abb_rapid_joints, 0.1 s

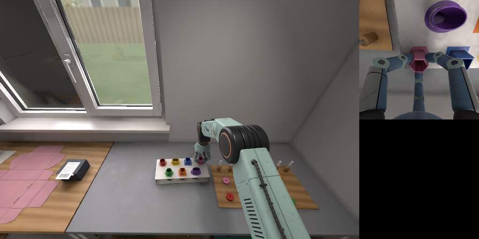R joints -9 56 67 -1 52 -55, 618 100 87, -1 0 -100, 43 90 -1, 27, tips 0 -22 146, 18 11 146, -19 10 146. Torso joints 310. Base. Camera 57 213 799, 81 3 -58, 4 -100 0
MoveAbsJ [-8.9,56.4,67.0,-0.8,52.2,-55.1], vmax, fine, tool0;
g_MoveTo 27.4;
Set_thumb [0.0,-21.9,146.1];
Set_index [18.5,11.1,146.2];
Set_middle [-19.0,10.2,146.2];
Set_torso [310.3];
Set_base [0.0,0.0,0.0];

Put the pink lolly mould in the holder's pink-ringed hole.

MoveAbsJ [-8.9,56.8,66.9,-0.8,51.8,-55.0], vmax, fine, tool0;
g_MoveTo 12.6;
Set_thumb [0.0,-13.9,143.1];
Set_index [9.4,5.1,142.2];
Set_middle [-9.1,6.2,142.2];
Set_base [-0.2,0.1,0.0];
